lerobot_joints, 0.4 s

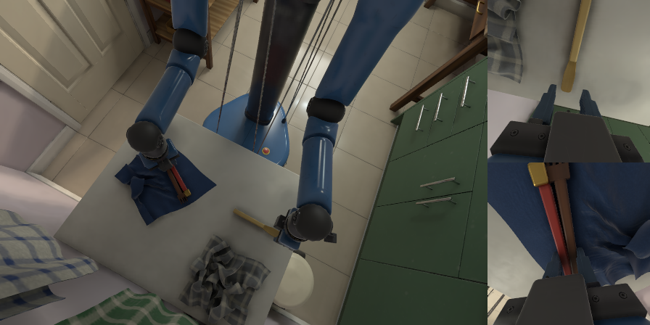R joints -12 12 89 0 -101 -46, 501 -128 795, 0 0 -100, 85 -53 0, 28. L joints 11 13 93 1 -101 -101, 531 296 831, 11 0 -99, -99 0 -11, 44. Torso joints 678. Base. Camera 605 140 1521, -30 -6 -95, -45 89 8
{"right_j1.pos": -11.7, "right_j2.pos": 11.9, "right_j3.pos": 88.9, "right_j4.pos": 0.2, "right_j5.pos": -100.9, "right_j6.pos": -45.9, "right_grip.pos": 30, "left_j1.pos": 10.6, "left_j2.pos": 13.3, "left_j3.pos": 93.4, "left_j4.pos": 1.0, "left_j5.pos": -100.7, "left_j6.pos": -100.6, "left_grip.pos": 47, "t1.pos": 678.2, "forward.pos": 0.0, "left.pos": 0.0, "turn_left.pos": 0.0}

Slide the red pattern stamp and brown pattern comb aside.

{"right_j1.pos": -11.6, "right_j2.pos": 11.8, "right_j3.pos": 92.3, "right_j4.pos": -0.2, "right_j5.pos": -103.6, "right_j6.pos": -46.4, "right_grip.pos": 0, "left_j1.pos": 8.2, "left_j2.pos": 13.0, "left_j3.pos": 95.2, "left_j4.pos": 0.6, "left_j5.pos": -102.8, "left_j6.pos": -97.8, "left_grip.pos": 44, "t1.pos": 678.2, "forward.pos": 0.0, "left.pos": 0.1, "turn_left.pos": 0.0}
